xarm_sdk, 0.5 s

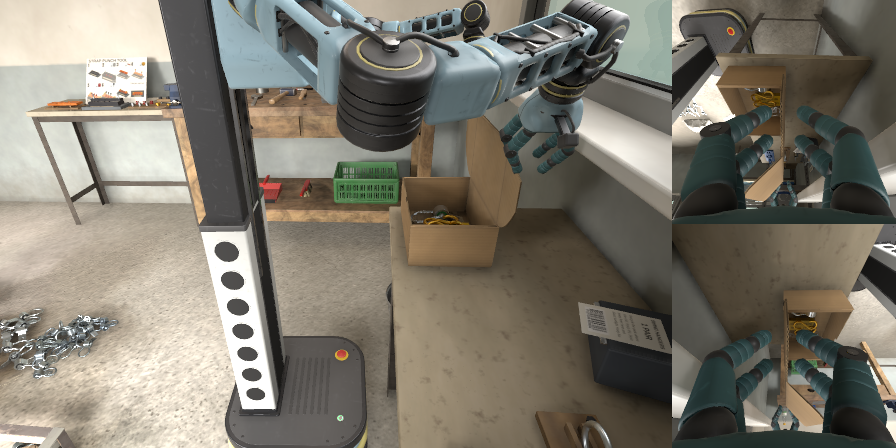R 490 -207 1086, 3 42 -91, -100 5 0, 25, tips 19 -20 131, 19 21 131, -19 20 131, -19 -21 131. L 512 228 1088, -3 -42 -91, 100 -6 -1, 25, tips 19 21 131, 19 -20 131, -19 -20 131, -19 20 131. Base. Camera 186 -855 1327, -4 87 -49, 100 3 -4
right.set_servo_cartesian([490.0, -206.7, 1086.3, -179.8, 25.1, -93.1])
right.set_gripper_position(188)
right.move_thumb(18.5, -20.3, 131.3)
right.move_index(18.6, 20.6, 131.0)
right.move_middle(-18.6, 20.2, 130.8)
right.move_ring(-18.6, -20.6, 130.9)
left.set_servo_cartesian([512.4, 227.8, 1088.1, -179.6, 25.0, 86.8])
left.set_gripper_position(190)
left.move_thumb(18.8, 20.8, 131.3)
left.move_index(18.6, -20.4, 131.0)
left.move_middle(-18.6, -20.3, 131.2)
left.move_ring(-18.6, 20.3, 130.9)
base.move(0.0, 0.0, 0.0)

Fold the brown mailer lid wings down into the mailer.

right.set_servo_cartesian([489.6, -199.3, 1069.9, -179.8, 25.2, -93.1])
right.set_gripper_position(189)
right.move_index(18.6, 20.2, 131.2)
right.move_middle(-18.6, 20.1, 130.8)
right.move_ring(-18.6, -20.5, 131.0)
left.set_servo_cartesian([513.7, 219.7, 1072.2, -179.8, 24.8, 86.2])
left.set_gripper_position(192)
left.move_thumb(18.8, 20.7, 131.3)
left.move_index(18.6, -20.6, 131.4)
left.move_middle(-18.6, -20.2, 131.3)
left.move_ring(-18.6, 20.6, 131.0)
base.move(-0.2, 0.2, 0.0)
